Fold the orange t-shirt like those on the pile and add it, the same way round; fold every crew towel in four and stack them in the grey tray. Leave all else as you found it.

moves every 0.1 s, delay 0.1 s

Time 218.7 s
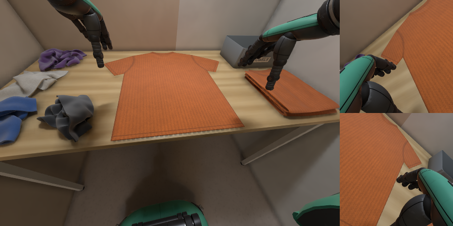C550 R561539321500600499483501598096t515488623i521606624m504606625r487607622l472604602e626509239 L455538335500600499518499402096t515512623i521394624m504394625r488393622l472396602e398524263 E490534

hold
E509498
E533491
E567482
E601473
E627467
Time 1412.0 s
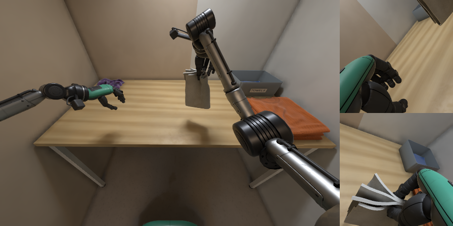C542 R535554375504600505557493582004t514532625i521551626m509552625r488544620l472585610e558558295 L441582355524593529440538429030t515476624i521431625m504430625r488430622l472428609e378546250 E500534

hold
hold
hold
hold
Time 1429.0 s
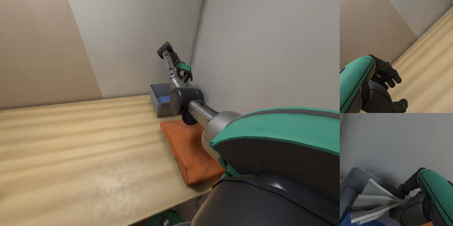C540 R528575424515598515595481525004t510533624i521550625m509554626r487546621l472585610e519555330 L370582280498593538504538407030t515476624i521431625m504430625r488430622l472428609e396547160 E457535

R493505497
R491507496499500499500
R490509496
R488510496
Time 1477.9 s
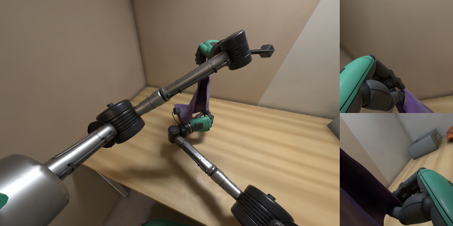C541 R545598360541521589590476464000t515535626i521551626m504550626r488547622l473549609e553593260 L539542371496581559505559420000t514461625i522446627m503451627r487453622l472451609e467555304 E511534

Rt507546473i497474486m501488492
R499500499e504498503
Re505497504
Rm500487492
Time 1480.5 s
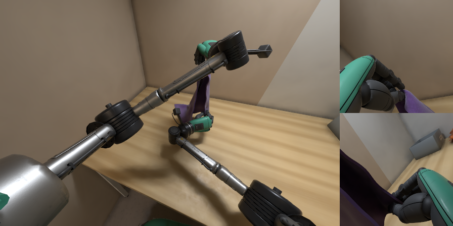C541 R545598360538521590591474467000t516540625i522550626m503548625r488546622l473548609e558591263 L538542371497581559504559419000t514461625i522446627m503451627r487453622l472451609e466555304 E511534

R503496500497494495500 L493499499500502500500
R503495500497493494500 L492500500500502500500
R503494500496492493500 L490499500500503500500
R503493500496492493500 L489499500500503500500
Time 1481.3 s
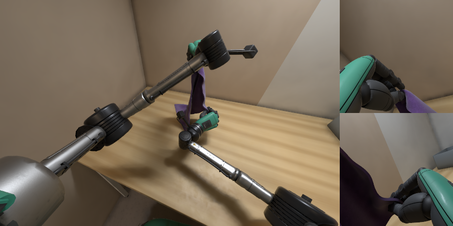C541 R547593360523526594588454492000t516541624i522550626m503548625r488546622l473548609e572591259 L530541371502581559497559420000t514461625i522446627m503451627r487453622l472451609e457559305 E511534

R504485499494488490500 L486496499500504500500
R505485499494488490500e532488494 L486496499500504500500
R505484499494488490500 L487495499500505500500
R505483499494488490500 L487494498500505500500
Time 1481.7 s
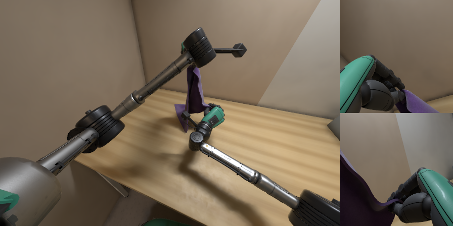C541 R548587360511531594581442510000t516541624i522551626m503548625r488546622l473548609e584589257 L525540371506580559492559420000t514461625i522446627m503451627r487453622l472451609e450561305 E511534

R503483498494488490500 L487494498500504499500
R504482498495488490500 L488495498500504500500
R504481498495488490500 L488494498500505500500
R504481498494488490500 L488494498500505500500e484498500
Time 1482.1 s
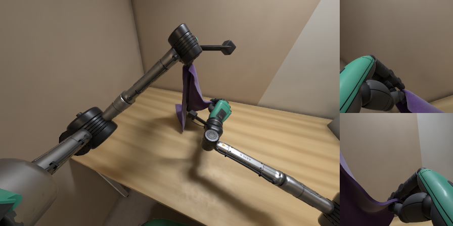C541 R549582359501537593571434526000t515541624i522551626m503548625r488546622l473548609e596583254 L521538370509580559488560421000t514461625i522446627m503451627r487453622l472451609e444562304 E511534

R504480499494488490500 L488493498500504500500
R504480498494489491500 L489493497500504500500
R504479498494490491500e521477495 L489493497499505500500
R504479497493491492500e519476496 L489493497499505500500
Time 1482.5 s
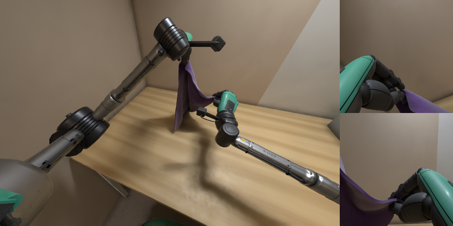C541 R550574359492546589555428542000t515542624i522551626m503548625r488546622l473548609e605575251 L516536369513580558483560422000t514461625i522446627m503451627r487453622l472451609e438561304 E511534

R503477497493492492500e517477497 L489492497499505500500
R503475496493493492500e515478497 L489491496499505500500
R503474496494493492500e514477497 L489490496499505501500
R503472495494492492500t506542474 L488489495499505501500
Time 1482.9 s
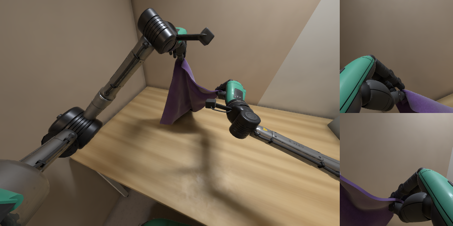C541 R551565357488555583541427554000t515542624i523551626m503548625r488546622l473548609e612566249 L512533368517581556477558422000t514461625i522446627m503451627r487453622l472451609e433561303 E511534

R502470494493492492500 L489490494499505500500
R502468494493493492500 L489489494500505500500
R501467494493493492500 L489489494499505500500
R501466494493492492500 L489488493499505500500
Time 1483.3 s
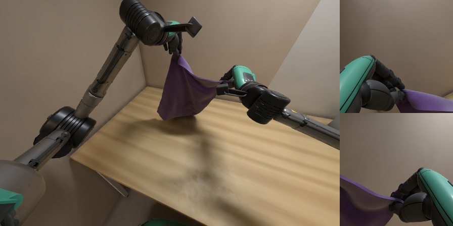C541 R552554355487564576527429565000t515543624i523551626m503548625r488546622l473548609e617556248 L507528366520582554471558424000t514461625i522446627m503451627r487453622l472451609e429560303 E511534

R501465493493492492500 L490487493499505500500
R501464493493493492500e505472500 L491487492499505501500
R500464493494493493500e503473501 L491487492499504501500
R500464493494493493500 L491487492499504500500
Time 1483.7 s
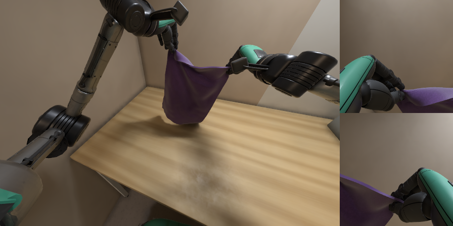C541 R553539352488573567510434574000t515543624i523551626m503549626r488546622l473548609e620546248 L503523363524583551465556425000t514461625i522446627m503451627r487453622l472451609e426558303 E511534

R500467493494494493500 L492488493499504500500
R499469494494494494500 L494489493500504500500
R498473494495494495500 L495490494500504500500
R499475495496495495500 L495491494499503500500
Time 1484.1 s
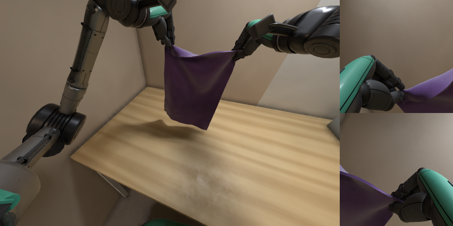C541 R553526349489579560497440580000t515543624i523552626m503549626r488546622l473548609e620537250 L500519360527583549461556427000t515461625i522446627m503451627r487453622l472451609e424556303 E511534

R499478495497496495500 L496492495499503501500
R499481496497497496500 L497493496
R499485497498498497500 L498495497500502500500
R500488498498498498500 L498496497
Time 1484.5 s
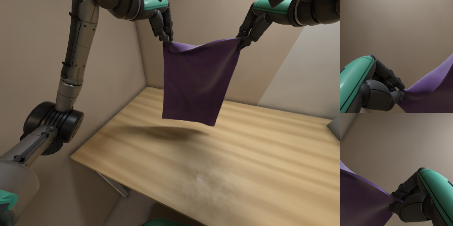C541 R552518347491583556489444582000t515543624i523552626m503549626r488546622l473548609e618532252 L499516358528583548458555428000t515461625i522446627m503451627r487453622l472451609e423554303 E511534

R500492498 L499497498
R500495499499499499500
L500498499
hold
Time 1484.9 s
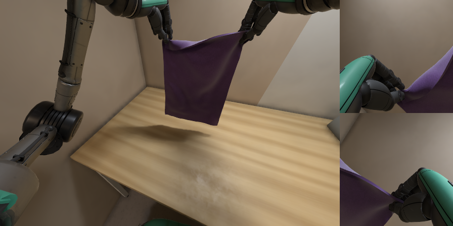C541 R552515347491584554487445583000t515543624i523552626m503549626r488546622l473548609e617531253 L499515357528583547457555428000t515461625i522446627m503451627r487453622l472451609e423554303 E511534

L500499499500501500500
L500500500
hold
hold
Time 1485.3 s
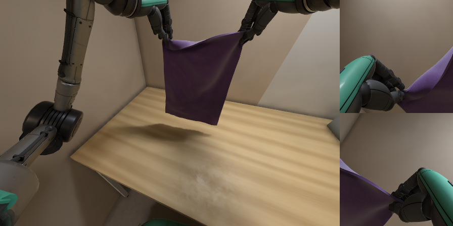C541 R552515347491584554487445583000t515543624i523552626m503549626r488546622l473548609e617530253 L499515357529583547457555429000t515461625i522446627m503451627r487453622l472451609e423554303 E511534

hold
E488500
E468500
E452500
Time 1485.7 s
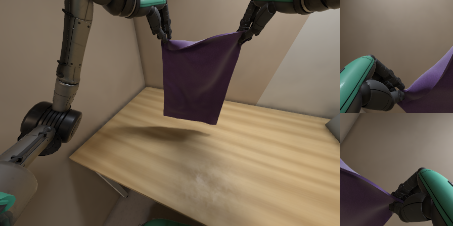C541 R550515348490584554485445582000t515543624i523552626m503549626r488546622l473548609e617530255 L496515357528583548458555428000t515461625i522446627m503451627r487453622l472451609e421554301 E510534

E454500
hold
hold
hold
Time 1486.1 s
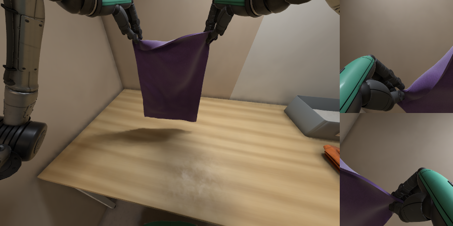C541 R529515354482584551472445579000t515543624i523552626m503549626r488546622l473548609e611530274 L474515354519583552471555422000t515461625i522446627m503451627r487453622l472451609e410554287 E501534

hold
hold
hold
hold
hold
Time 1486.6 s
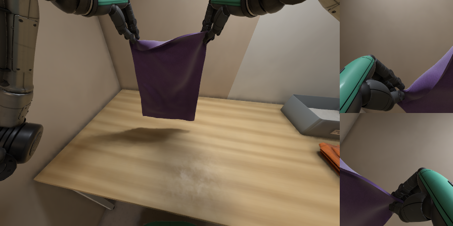C541 R528515354481584551471445578000t515543624i523552626m503549626r488546622l473548609e610530275 L473515354519583552472555422000t515461625i522446627m503451627r487453622l472451609e410554286 E500534

hold
hold
hold
hold
